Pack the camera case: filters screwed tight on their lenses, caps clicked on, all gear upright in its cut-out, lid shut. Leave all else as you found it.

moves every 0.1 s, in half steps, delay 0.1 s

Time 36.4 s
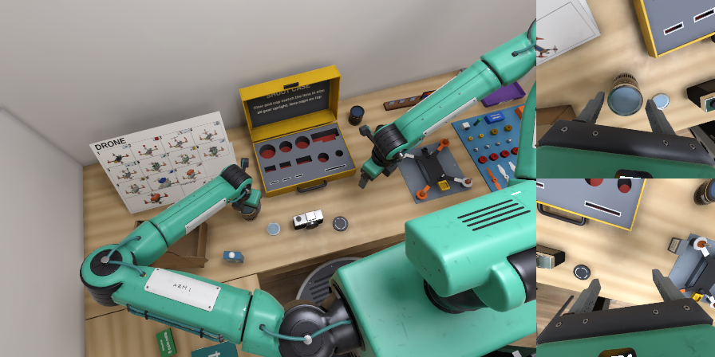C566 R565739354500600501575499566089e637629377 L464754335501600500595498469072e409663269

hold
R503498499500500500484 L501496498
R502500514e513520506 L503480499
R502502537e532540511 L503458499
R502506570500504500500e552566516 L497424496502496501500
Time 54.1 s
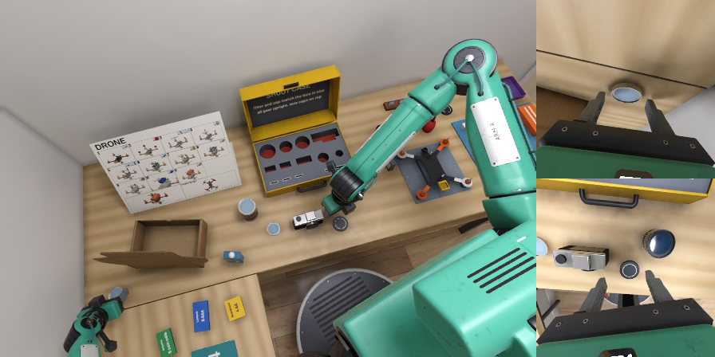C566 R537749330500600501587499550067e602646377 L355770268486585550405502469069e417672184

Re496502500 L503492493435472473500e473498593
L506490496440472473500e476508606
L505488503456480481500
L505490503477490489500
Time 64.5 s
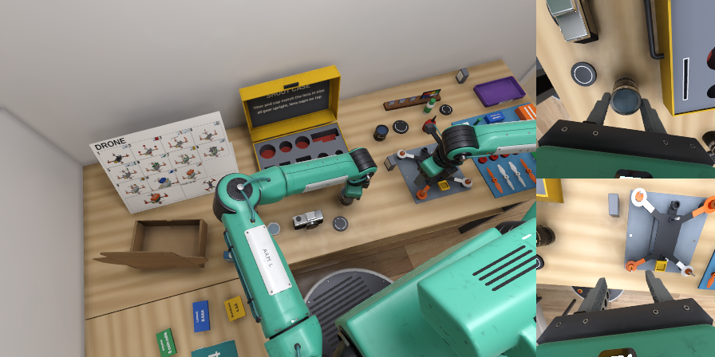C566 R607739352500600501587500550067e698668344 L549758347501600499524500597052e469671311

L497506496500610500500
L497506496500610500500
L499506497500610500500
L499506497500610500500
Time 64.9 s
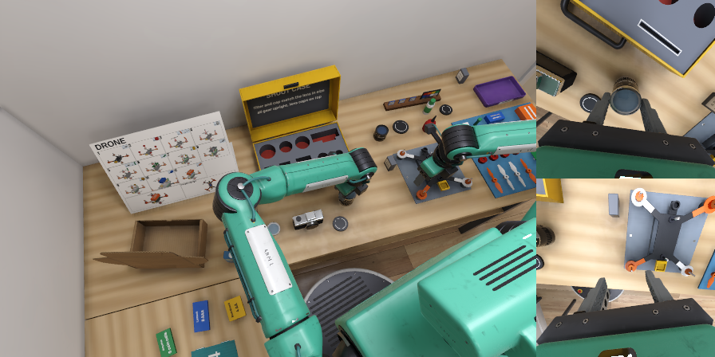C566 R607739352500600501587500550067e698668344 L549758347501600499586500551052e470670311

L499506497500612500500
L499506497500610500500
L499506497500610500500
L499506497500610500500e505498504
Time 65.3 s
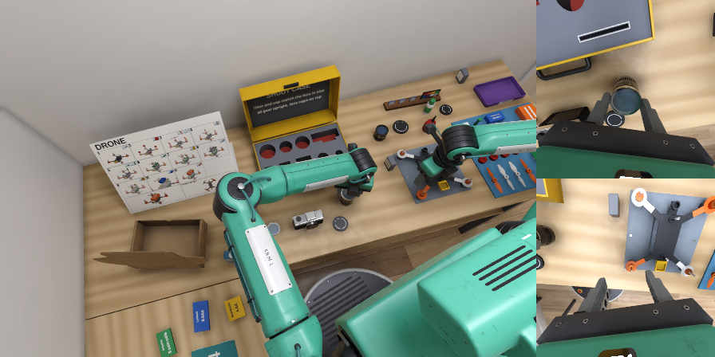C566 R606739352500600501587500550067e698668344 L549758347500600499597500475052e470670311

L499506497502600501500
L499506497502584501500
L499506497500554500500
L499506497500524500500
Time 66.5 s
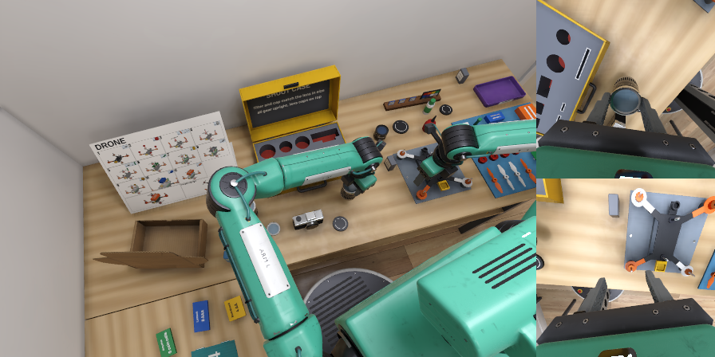C566 R607739352500600501587500550067e698668344 L549740347500600500556500417052e468661310

R478500505502498501500 L498368499e497426483
R450500512507496503500 L499374497500496500500
R414500523521488512500 L499386497500476500500
R382500534533478523500 L496404498500450500500
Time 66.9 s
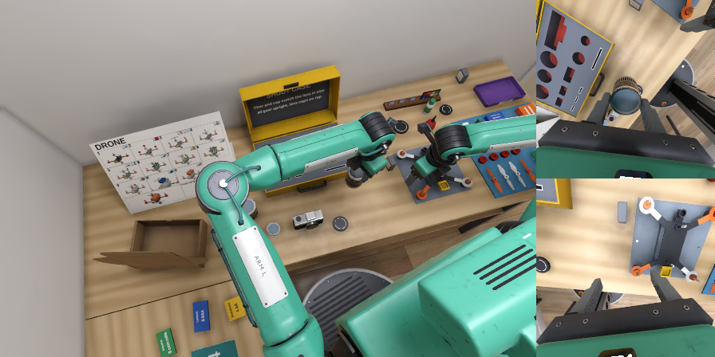C566 R600739354498600504586499552083e693666349 L549713347500600500559500419052e467645306

R363498541547466536500e427492565 L496420500500422500500
R358494541557458547500e443506546 L495432502500402500500e509444482
R361490535559456557500e465528527 L495444502501396498500e510446480
R369488528555456562500e479546516 L495456502502400501500e509454482
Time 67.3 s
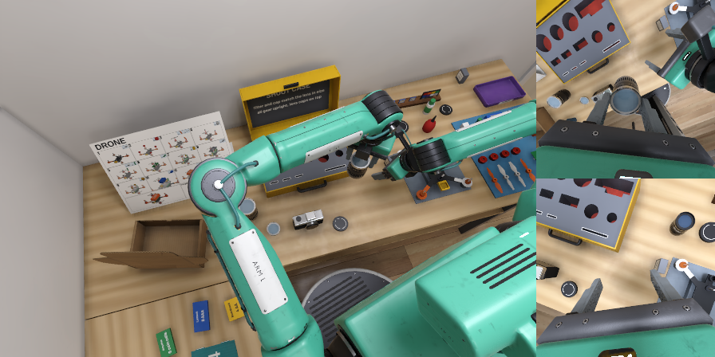C566 R571739363467588533570499571083e678664362 L548698347500600499594500466052e468633303

R400488519538464549500 L494470504500424500500e506468487
R443492508521478530500 L495482502500456500500
R466494501511490519500e503530499 L496490500500476500500
R472494498507492512500e511558490 L496492498502482501500
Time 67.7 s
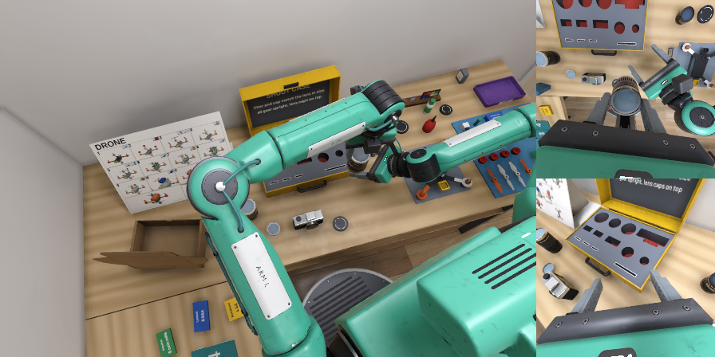C566 R553737367436565541553500585083e674671365 L547693348500600499599500513052e469626299

R477496502506492512500e520584476 L496492498501482498500
R479496503507492512500e523588471 L496490498501482498500
R479496503507494512500e517590468 L496490498500482500500
R475496501508494511500e510588469 L496490498500482500500
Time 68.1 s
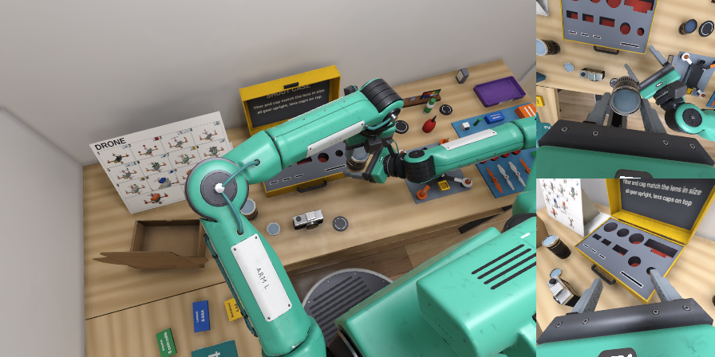C566 R548736367428557539548500587083e677686362 L546691349500600499597500526052e469624298

R475496501508492511500e505586467 L496492498500482500500
R477496502507492512500e503578466 L496492500500482500500
R477496502506494512500e500570469 L498492499500482500500
R476496504507494512500e493562472 L498490499502480501500
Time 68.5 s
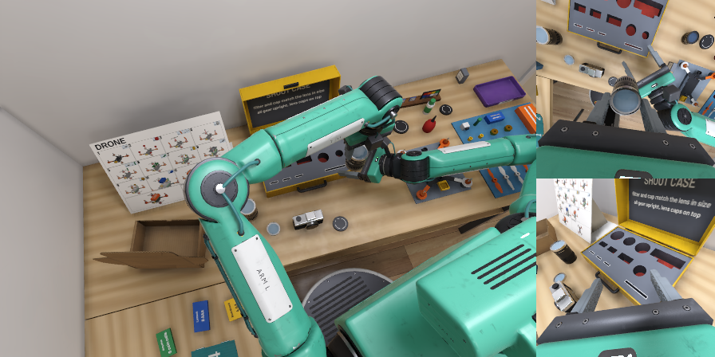C566 R543736368422550538544500590083e679703355 L546690349500600499592500538052e469623298

R452494508509490518500e474576476 L491490505502456501500
R421494513511486523500e448594479 L481490511500420500500
R416494513508488520500e438580490 L474494517500396500500
R440496509506494512500e451546501 L473502518501390498500
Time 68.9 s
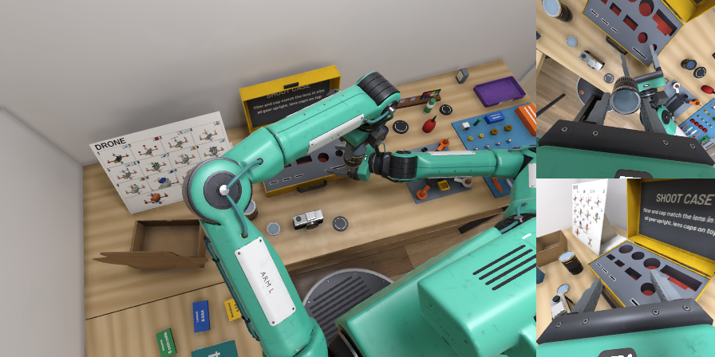C566 R531735371414537534537500593083e673720350 L543689351500600499568500573052e470619296

R470498503e472520507 L477510516500388500500
Re489506504 L481512513502388501500
L481514513502388501500
L480514515502390501500e524474492
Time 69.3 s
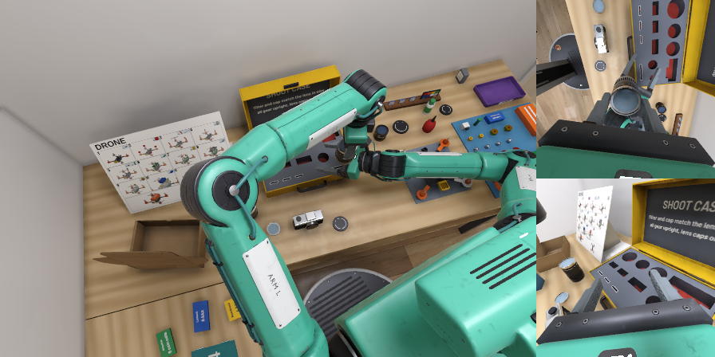C566 R526735372412534533535499594083e667726350 L539692355500600500493500600052e474613293

R497498496 L478514514500388500500e530474492
R497498496 L480514515501388498500e534474494
L480514515503388499500
L480514515502390501500
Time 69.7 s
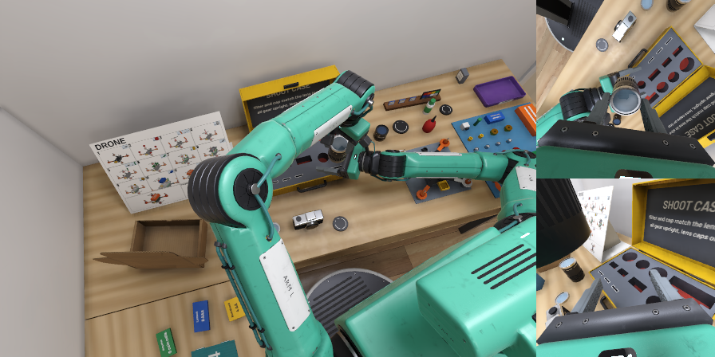C566 R525735372412534533535499594083e667726350 L534696359501600500423501564052e479607291

L478512514500390500500
L478514514500388500500
L477516516500388500500e521502508
L477516516502388501500e498518514
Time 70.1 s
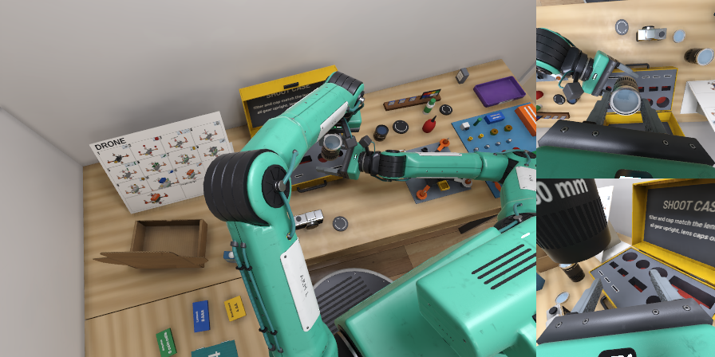C566 R526735372412534533535499594083e667726350 L530700363500600500401500487052e486603290

L475516515500388500500e482528518
L474518517500390500500e479530521
L474518517500390500500e483530521
L475520519502388501500e486530520
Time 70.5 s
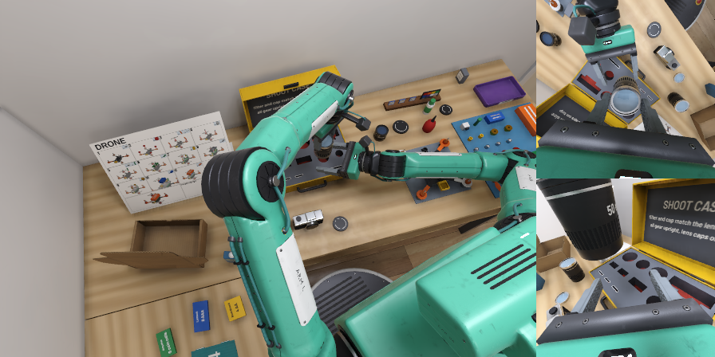C566 R525735372412534533535499594083e667726350 L525704367500600500440500420052e484607293

L473526520502388501500e482536520
L470530521501388498500e477542525
L470544521501396498500e491538524
L470558521500410500500
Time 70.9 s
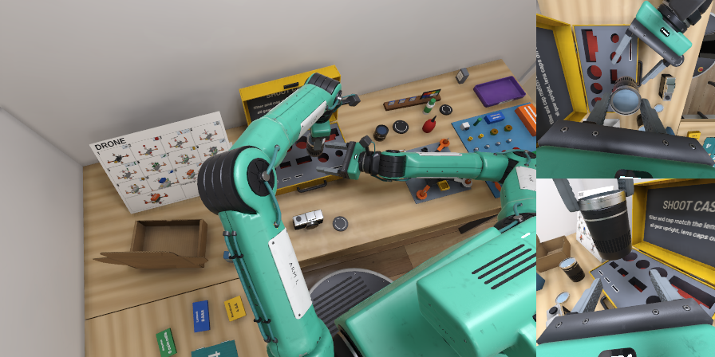C566 R526735372412534533535499594083e667726350 L519710372500600500517500402052e480614297

L481572513500440500500
L491582505502472501500e505548531
L496572498502492501500e487554527
L498552495e484546519
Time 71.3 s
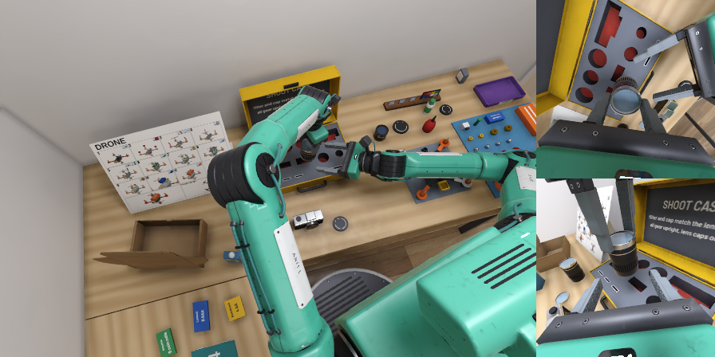C566 R526735372412534533535499594083e667726350 L516727375499600500551500414052e482621302

L499524497
hold
hold
hold
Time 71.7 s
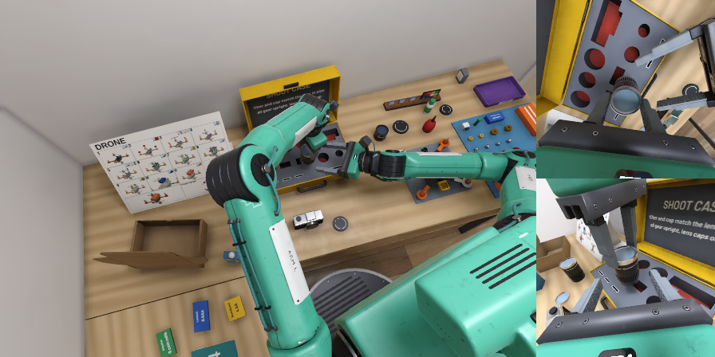C566 R525735372412534533535499594083e667726350 L516732375499600500552500414052e480627305

hold
R496500498
R488502503
R473506509 L500496496
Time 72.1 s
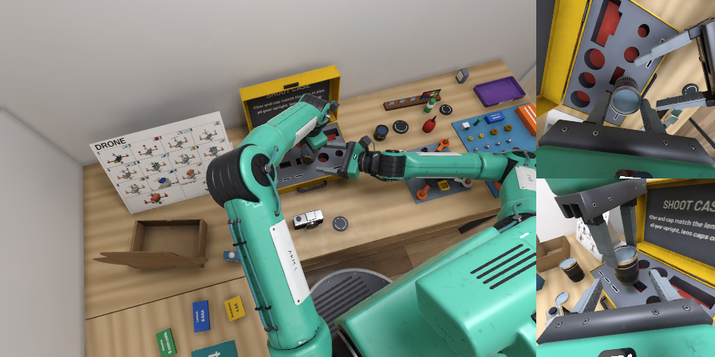C566 R525736372412534533535499594083e667726350 L516732375499600500552500414052e480627305

R459512516502500501500
R451516519
R455516516
R466512510
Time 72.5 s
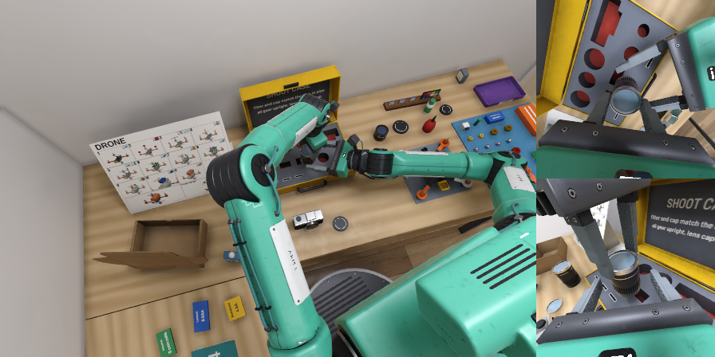C566 R516739376412533534535499594083e659730352 L516732375499600500552500414052e480627305

R478506505
R486502502
R491500500
hold
